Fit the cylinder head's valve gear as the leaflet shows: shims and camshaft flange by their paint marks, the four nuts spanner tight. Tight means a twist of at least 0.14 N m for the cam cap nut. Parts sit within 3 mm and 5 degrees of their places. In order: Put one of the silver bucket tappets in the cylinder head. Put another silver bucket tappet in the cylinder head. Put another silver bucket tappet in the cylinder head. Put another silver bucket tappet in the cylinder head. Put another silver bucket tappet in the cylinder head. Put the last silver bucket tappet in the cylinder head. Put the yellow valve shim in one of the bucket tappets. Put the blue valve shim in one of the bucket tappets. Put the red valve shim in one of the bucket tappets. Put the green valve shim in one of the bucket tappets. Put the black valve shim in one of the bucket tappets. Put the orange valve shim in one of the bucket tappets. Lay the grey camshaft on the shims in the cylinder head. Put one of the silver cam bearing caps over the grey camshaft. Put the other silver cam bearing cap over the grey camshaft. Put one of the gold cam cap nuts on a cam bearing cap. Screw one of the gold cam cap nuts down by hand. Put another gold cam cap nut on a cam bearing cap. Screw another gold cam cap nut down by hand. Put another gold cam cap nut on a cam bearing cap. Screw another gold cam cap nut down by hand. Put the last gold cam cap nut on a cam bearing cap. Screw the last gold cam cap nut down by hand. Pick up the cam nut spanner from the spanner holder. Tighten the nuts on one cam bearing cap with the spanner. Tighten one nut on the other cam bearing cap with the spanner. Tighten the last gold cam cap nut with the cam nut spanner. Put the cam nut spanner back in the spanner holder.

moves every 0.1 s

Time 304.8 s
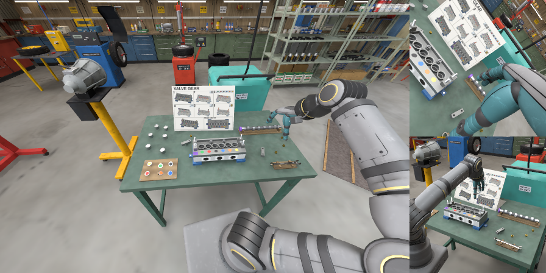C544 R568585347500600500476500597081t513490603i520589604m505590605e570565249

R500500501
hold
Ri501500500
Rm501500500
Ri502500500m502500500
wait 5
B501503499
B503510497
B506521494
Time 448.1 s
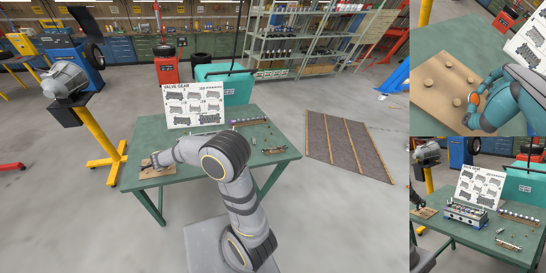C544 R441652350481598497482500598011t515522591i515554592m506537555e511558294

R507431502
R508436502
R509445502499500500500
R510460502
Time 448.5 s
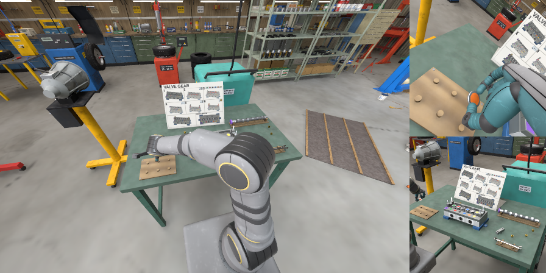C544 R443632351481598497482499598011t515522591i515554592m506537553e518553287

R510474503
R508486502
hold
hold
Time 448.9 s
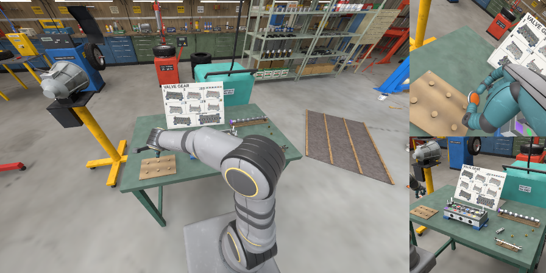C544 R446625351480598496482500598011t515522591i515554592m506537553e521552283

hold
R501500501
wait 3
B501497500
B504489499
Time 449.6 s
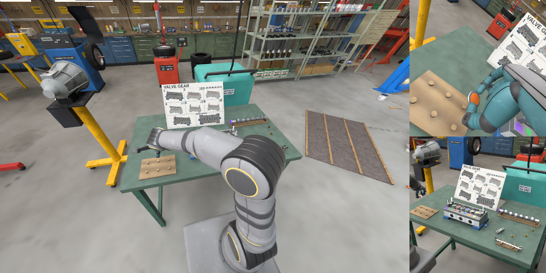C544 R446625351481598496482500598011t515522591i515554592m506537553e521552284

B509477498
B513465497
B517454497
B520446496
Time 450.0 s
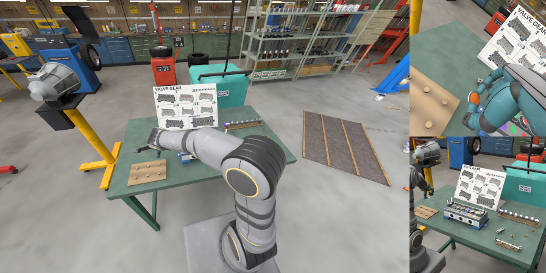C544 R446625352481598496482500598011t515522591i515554592m506537553e519551282

B523439496
B524436495
B524435495
B523437495
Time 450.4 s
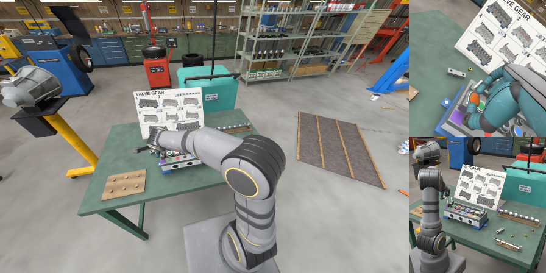C544 R446625351480598496482500598011t515522591i515554592m506537553e518552281

B522441496
B519448496
B516458497
B512469498
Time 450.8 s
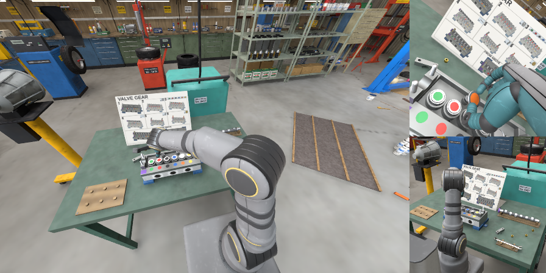C544 R446625351480598496482500598011t515522591i515554592m506537553e519552282

B507481499
hold
Rt499506497m500501499
hold
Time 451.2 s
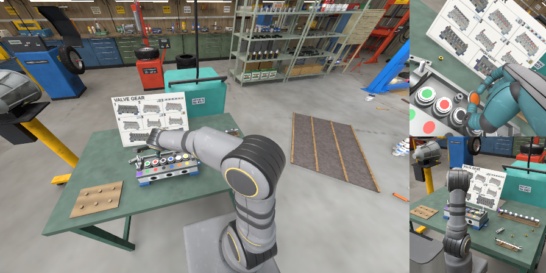C544 R446625351480598496482500598011t514522591i515554592m506538553e521552284

hold
Rt499504498i501495498
Rt500503499i501496499m500499501
Rm500499503
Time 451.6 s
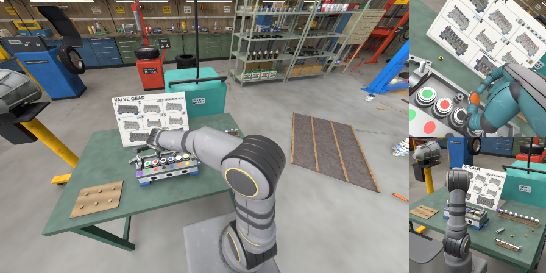C544 R446625351480598496482500598011t513523591i515555592m506538553e521552283

Rt500503498
Rm500500503
hold
hold
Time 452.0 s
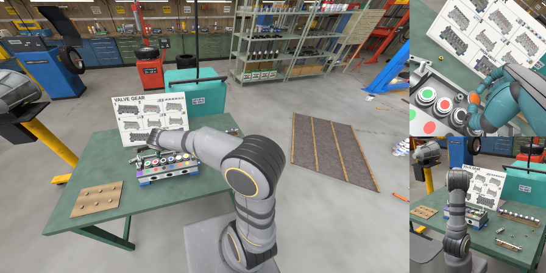C544 R446625351480598496482500598011t514523591i515555593m506537556e521552283

R504492502500500499500
R510487503500499498500
R525489507501498495500
R539498510502497491500
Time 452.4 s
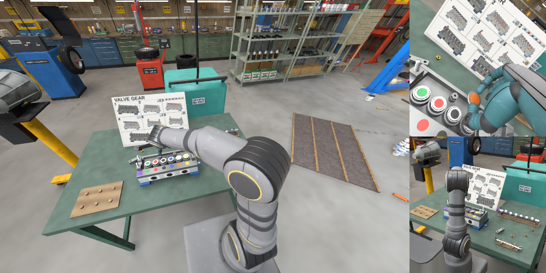C544 R450623352483599497481500598011t514523591i515555593m506537557e522551282

R546515512502497489500
R545529512502496488500
R537536510502496489500
R530536508502497491500i500495498
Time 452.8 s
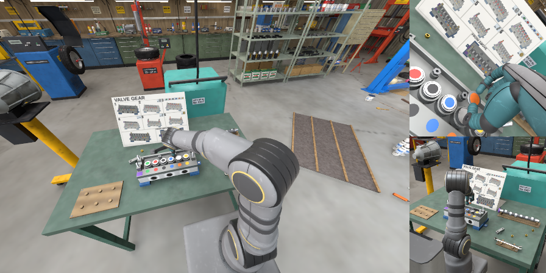C544 R463631356495600499477500597011t514523591i515555593m506537557e524551280

R520529505502498493500m500500499
R512522503i501495497
R506513502
R503507501m500500499
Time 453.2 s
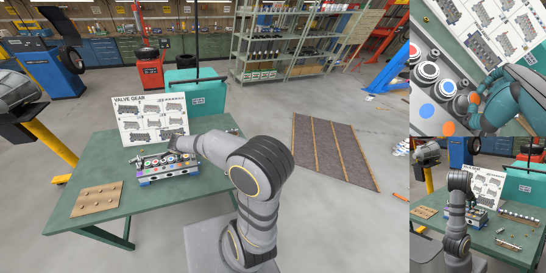C544 R467637357500600500476500597011t514523591i515555592m506537556e523551283

hold
hold
hold
R500505500499500500500
R500510500498500500500
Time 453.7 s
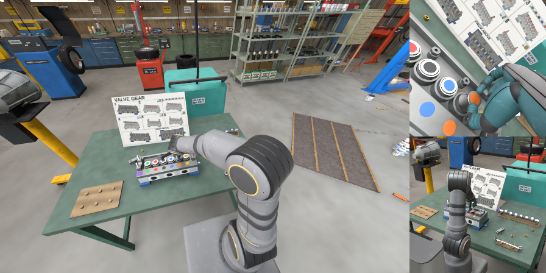C544 R467638357500600500476500597011t514523591i515555592m506537555e523551283

R500512500497500500500
R500511501
R500509501
R501508501i500496499
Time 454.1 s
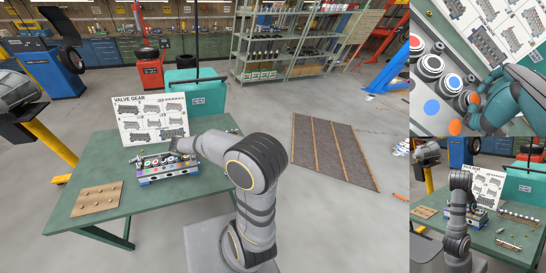C544 R467642357500600497476502597011t514523591i515555592m506537555e522552286

Rt500501500i500499500
R501503500t500499500i500501500
Rt500498500i500502500
Rt500498500i500503501
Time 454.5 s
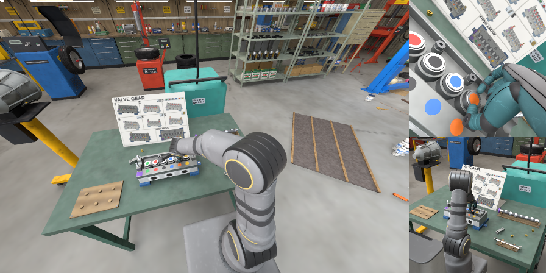C544 R467643357500600498476502597012t513522591i515555591m506537555e522552286

Rt500497500i500504501
Rt499495500i499506501
Rt499495500i499506501
Rt500499500i499506502
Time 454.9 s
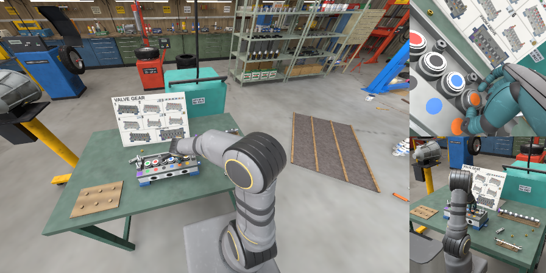C544 R467643356500600498476502597020t513516591i514561592m506537555e522552286

Ri500503500m500500502
Ri500500499m500500505
hold
Ri500499500m500500504
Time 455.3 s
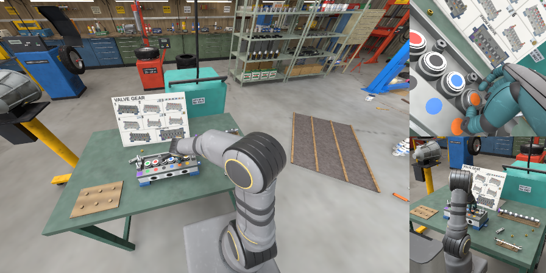C544 R467643357500600497476503597019t513518591i514562591m506537560e522552286

Rm500500503
hold
hold
R504490504
R508480509
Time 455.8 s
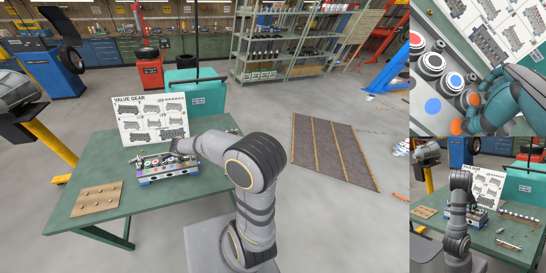C544 R467643357500600497476503597019t513518591i514561591m506537562e522552286

R519468521
R529462532
R538459542
R544462548
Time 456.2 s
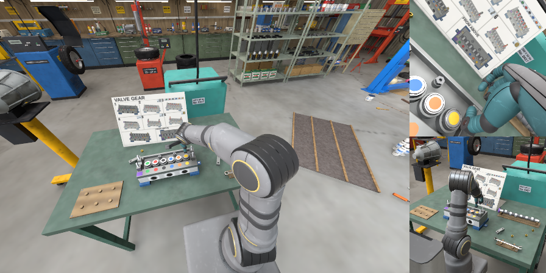C544 R474633364500600497476503597019t513518591i514561591m506537562e525551284

R546480550
R547502550
R545523549
R543535546
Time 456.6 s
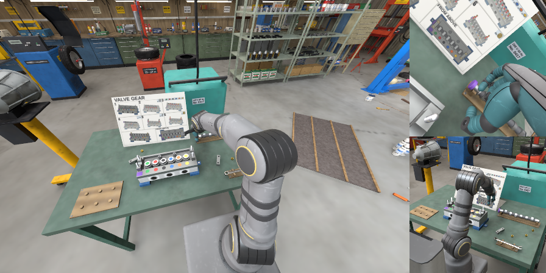C544 R489631381500600497476503597019t513518591i514561591m506537562e528553290

R537538540
R532535533
R523527524
R516519516
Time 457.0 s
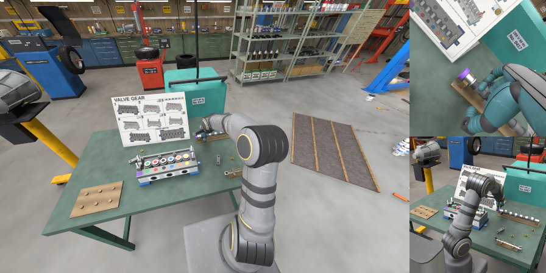C544 R498641391500600497476503597019t513518591i514561591m506537562e531558301

R509510509
hold
R502501502
hold
hold
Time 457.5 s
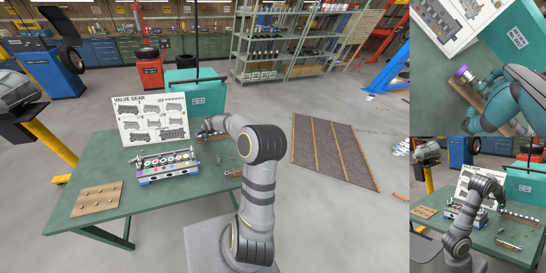C544 R500643393500600497476503597019t513518591i514561591m506537562e532559303

hold
Rt501498503i500503505m499499504
Rt501491510i501512511m499504519
Rt501481513i503521512m499524537
Rt501476509i505521507m499544536
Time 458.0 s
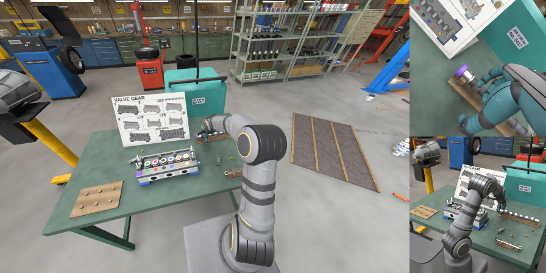C544 R500643393500600497476503597037t514508601i515575603m504541584e532559303

Rt499481502i505512502m499545521
Rt498490499m502531506
Ri502503499m502515500
hold
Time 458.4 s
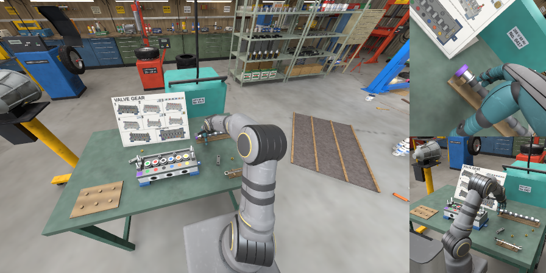C544 R500643393500600497476503597081t513490603i520588604m505589605e532559303

hold
R506497507t500501500i500498501m500499500
R513494515501500500500t500506501i500489501m500493500
R523491527t500511501i500485501m500488500
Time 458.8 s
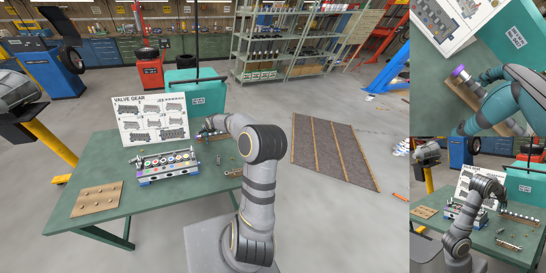C544 R502642395500600498476502597077t513493604i520581606m505585605e533560304

R531491537502500500500t500515501i500488500m500488500
R537493543t500513500i500496500m500488500
R539495545t500505500i500495500m500495500
R536497541t500504500m500495500
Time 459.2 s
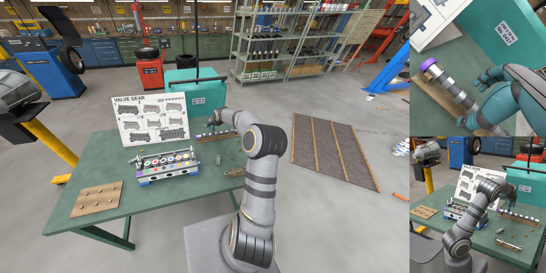C544 R511640406500600499476501597054t513506604i520573605m505573605e538565311

R530498534501500500500t500504500i500499500m500499500e517524521
R522499525t500509500i500498500m500497500
R515500517t500501500i500499500m500499500
R509500510t500503500i500496500m500496500
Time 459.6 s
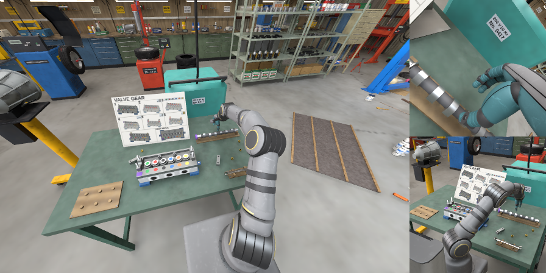C544 R519640415500600499476501597046t513512605i520570605m505570605e542572316

Rt500497500i500499500m500499500
R502499502
Ri500501500
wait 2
R500507500
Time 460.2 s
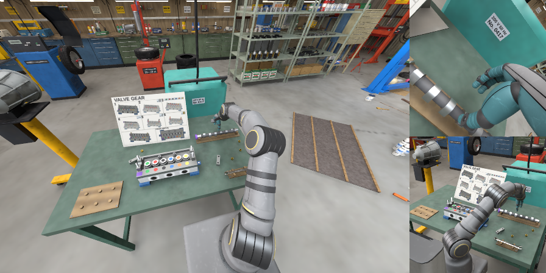C544 R520640416500600500476501597048t513509605i520569605m505569605e543573317

R500516499
R501526499
R501532499
R501532499
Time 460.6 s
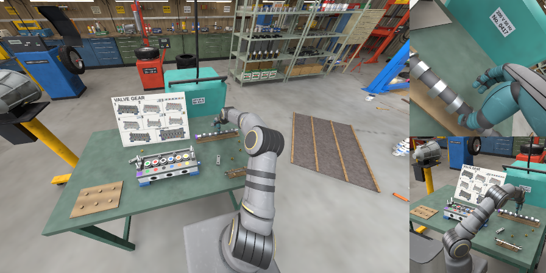C544 R520647416500600500476501597048t513509605i520569605m505569605e543574318

R500530499
R500524500
R500517500
R500510500
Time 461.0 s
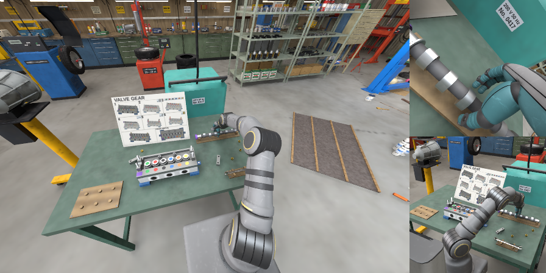C544 R520654416500600499476501597048t513509605i520569605m505569605e543577320

hold
hold
Rt500503500i500497500m500497500
Rt500505500i500495500m500495500
Rt500505500i500495500m500495500
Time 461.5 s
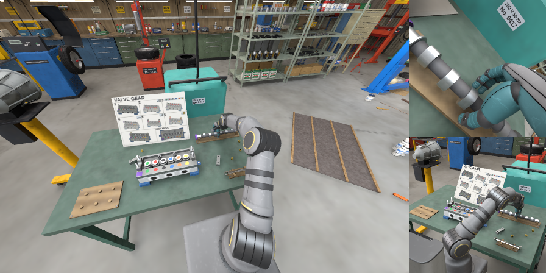C544 R520655416500600500476501597043t513512605i520567605m505567605e543577320

Rt500505500i500495500m500495500
Rt500504500i500495500m500495500
Rt500504500i500495500m500495500
Rt500504500i500494500m500495500
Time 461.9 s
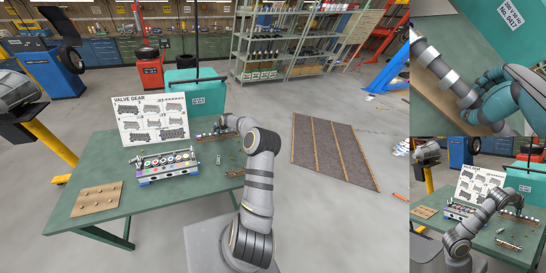C544 R520655416500600500476501597032t513517605i520560605m505561605e543577320

Rt500505500i500495500m500495500
Rt500500499i500494500m500495500
R500500500t500499500i500499500m500495500
Rm500495500
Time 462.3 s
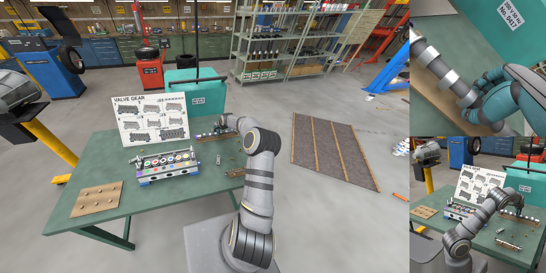C544 R520655416500600500476500597026t512518604i520557606m505555605e543577320

Rm500495500
Rt501502500i500497500m500499500
Rt502514497i499492498m500494497
Rt503526492i498486496m499489494
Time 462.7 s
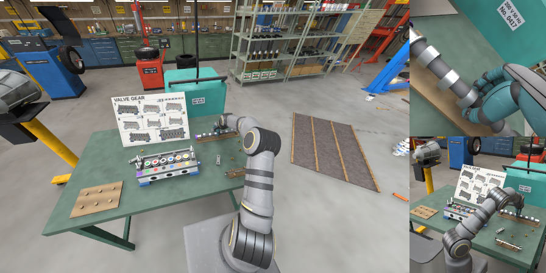C544 R520655416500600500476501597018t512523604i520555606m505552605e543577320

Rt504533487i497482493m499485492
Rt504527488
Rt505528488i497481493m499484492
hold
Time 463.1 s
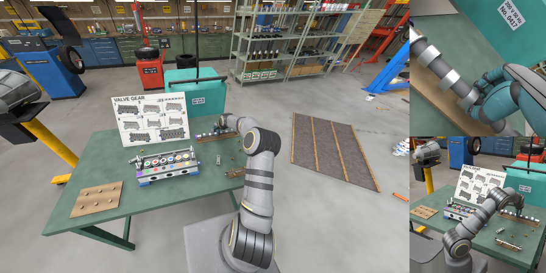C544 R520656416500600499476501597014t511525603i520554605m501550605e543577320

Rt505527488
hold
R501498499501501500500
hold
hold
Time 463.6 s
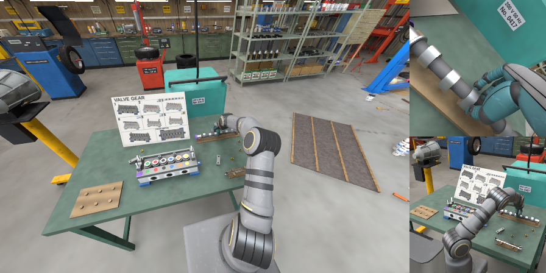C544 R520656416500600500476500597014t510525603i519554605m500550605e543577320

hold
R502486499500500500500
R503476497
R508469489
